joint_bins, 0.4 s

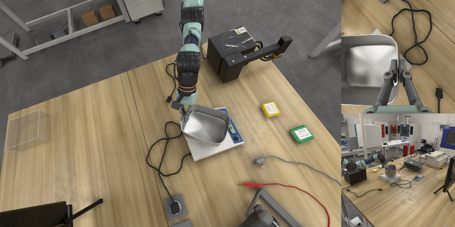R joints 24 50 61 -4 -81 17, 640 -302 157, 43 -26 -86, -64 -76 -9, 3. Torso joints 194. Base. Camera 870 -353 766, -41 0 -91, 31 94 -14

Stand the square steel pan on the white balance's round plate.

128 125 125 128 134 129 1 128 128 128 128
